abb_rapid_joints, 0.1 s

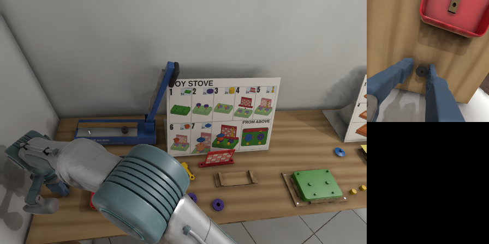R joints -22 45 78 0 56 -35, 638 242 18, 0 1 -100, -83 55 0, 34. Torso joints 56. Base. Camera 219 172 752, 43 -46 -78, -65 -76 9
MoveAbsJ [-21.5,45.0,78.2,0.5,56.4,-35.1], vmax, fine, tool0;
g_MoveTo 33.7;
Set_torso [56.3];
Set_base [0.0,0.0,0.0];

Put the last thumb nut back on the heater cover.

MoveAbsJ [-21.5,45.0,78.1,0.4,56.6,-35.1], vmax, fine, tool0;
g_MoveTo 16.7;
Set_base [0.0,0.1,0.0];
